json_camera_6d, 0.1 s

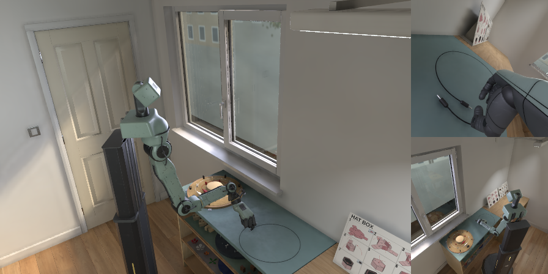R 265 558 1990, 12 94 33, 57 21 -80, 8, tips 22 37 129, 24 76 131, 8 52 90, -13 48 79. Base. Camera 1381, -6 -91 -41
{"arm": {"position": [0.265, 0.558, 1.990], "rotation": [0.814, -0.284, 0.506, 0.568, 0.208, -0.796], "gripper": 0.008, "thumb": [0.022, 0.037, 0.129], "index": [0.024, 0.076, 0.131], "middle": [0.008, 0.052, 0.090], "ring": [-0.013, 0.048, 0.079]}, "base": [0.000, 0.000, 0.000]}

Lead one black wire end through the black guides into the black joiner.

{"arm": {"position": [0.273, 0.564, 1.997], "rotation": [0.806, -0.288, 0.516, 0.579, 0.204, -0.790], "gripper": 0.008, "thumb": [0.022, 0.037, 0.129], "index": [0.024, 0.076, 0.131], "middle": [0.008, 0.052, 0.089], "ring": [-0.013, 0.049, 0.080]}, "base": [0.000, 0.000, 0.000]}
